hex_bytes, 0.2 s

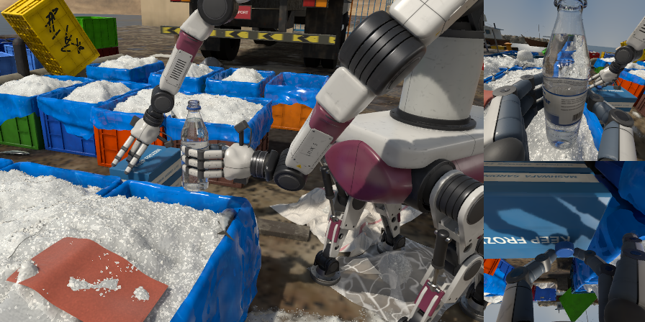R -337 480 1182, -46 88 10, -20 1 -98, 24, tips 0 -21 144, 23 92 138, 0 21 146, -23 92 138. L -97 327 846, -94 0 34, 34 0 94, 55, tips 0 37 145, 23 -36 147, 0 -35 147, -23 -35 147. Camera 809, 1 38 93, 100 -4 0

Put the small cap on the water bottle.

7858416577A882D74EECE8008008008007DE81780080C80A8007DE8178008028007FF800800AEC800800800800800800800800800800800800
